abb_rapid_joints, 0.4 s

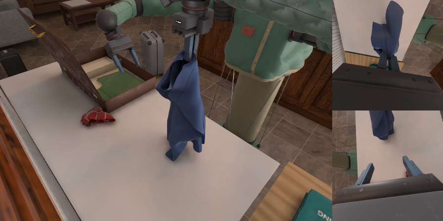R joints 75 66 -69 110 115 -71 -54, 716 -278 288, 1 64 -77, 100 6 6, 80. L joints 106 33 -84 103 106 -101 -18, 717 52 464, 0 0 -100, -100 0 0, 6. Torso joints 683. Base. Camera 1146 394 736, -52 -53 -67, -72 69 1
T_ROB_R: MoveAbsJ [74.7,65.6,-68.6,110.5,115.5,-71.2,-54.2], vmax, fine, tool0;
T_ROB_R: g_MoveTo 79.8;
T_ROB_L: MoveAbsJ [106.4,33.4,-83.7,103.4,106.4,-101.0,-17.9], vmax, fine, tool0;
T_ROB_L: g_MoveTo 6.3;
Set_torso [683.0];
Set_base [0.0,0.0,0.0];

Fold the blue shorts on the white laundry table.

T_ROB_L: MoveAbsJ [106.4,33.4,-83.7,103.3,106.5,-101.0,-17.9], vmax, fine, tool0;
Set_base [0.1,0.0,0.0];
